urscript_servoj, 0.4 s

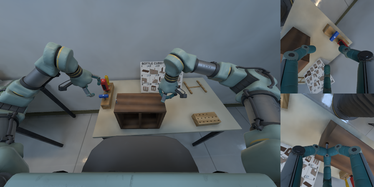R joints 84 35 -79 116 -134 123 124, 438 -139 299, 0 0 -100, -5 100 0, 2, tips 0 -9 131, 7 4 131, -8 5 131. L joints 65 51 -46 123 -164 142 76, 483 278 343, 32 1 -95, 28 96 10, 64, tips 0 40 146, 34 -20 146, -35 -20 147. Torso joints 437. Base. Head 0 49. Camera 105 1 729, 66 0 -76, 0 -100 0
servoj([1.4677, 0.6173, -1.3779, 2.0163, -2.3346, 2.1454, 2.1653]) # right
rq_move(252) # right
set_thumb([0.000, -0.009, 0.131]) # right
set_index([0.007, 0.004, 0.131]) # right
set_middle([-0.008, 0.005, 0.131]) # right
servoj([1.1417, 0.8877, -0.8063, 2.1381, -2.8643, 2.4718, 1.3237]) # left
rq_move(139) # left
set_thumb([0.000, 0.040, 0.146]) # left
set_index([0.034, -0.020, 0.146]) # left
set_middle([-0.035, -0.020, 0.147]) # left
set_torso([0.437])
set_base([0.000, 0.000, 0.0000])
set_head([0.0014, 0.8515])

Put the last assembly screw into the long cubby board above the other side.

servoj([1.4248, 0.6230, -1.3914, 2.0206, -2.3642, 2.1128, 2.1765]) # right
rq_move(229) # right
set_thumb([0.000, 0.010, 0.114]) # right
set_index([-0.015, -0.011, 0.106]) # right
set_middle([0.016, -0.009, 0.105]) # right
set_thumb([0.000, 0.040, 0.147]) # left
set_index([0.035, -0.020, 0.146]) # left
set_base([0.000, 0.000, -0.0003])
